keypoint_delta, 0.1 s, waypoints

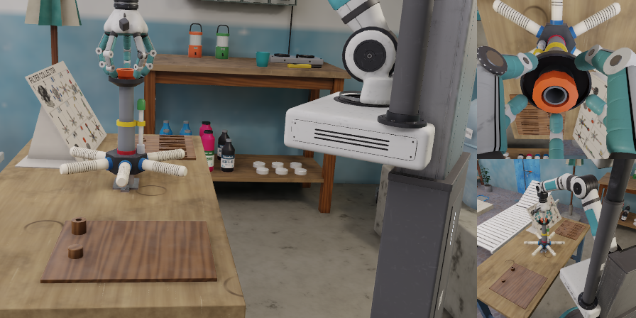R -273 185 1423, 0 100 0, -70 0 71, 76, tips 0 -46 147, 44 -15 147, 27 37 146, -27 37 146, -44 -14 147. Base. Camera 482, 2 27 96, 100 -6 0

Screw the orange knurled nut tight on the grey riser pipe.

R500485500503501497497501503t500500500i501500500m500500500r500501500l500500500 B500500500
